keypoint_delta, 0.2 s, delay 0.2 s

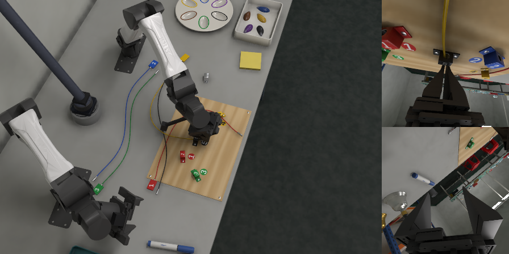R -167 1208 460, 76 63 13, 28 -51 81, 75. L 32 1322 754, 54 82 -17, 30 0 95, 5. Camera 1340, -1 86 52, 100 1 0

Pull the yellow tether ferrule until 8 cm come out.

R500500500 L534500487497501497500501506
